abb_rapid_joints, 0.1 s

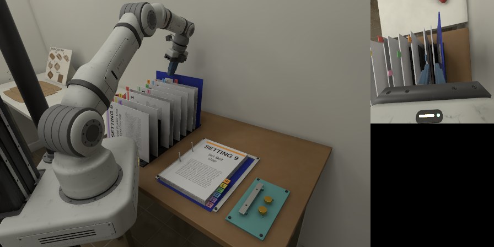R joints -60 55 53 23 79 104, 336 642 256, -38 12 -92, 73 65 -22, 12. Torso joints 583. Base. Camera 280 -510 609, 8 87 -49, 99 -14 -8
MoveAbsJ [-59.5,55.5,52.7,23.5,78.7,104.0], vmax, fine, tool0;
g_MoveTo 12.4;
Set_torso [583.5];
Set_base [0.0,0.0,0.0];

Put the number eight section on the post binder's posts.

MoveAbsJ [-59.9,56.1,51.7,23.3,78.7,104.2], vmax, fine, tool0;
Set_base [0.3,0.0,0.0];
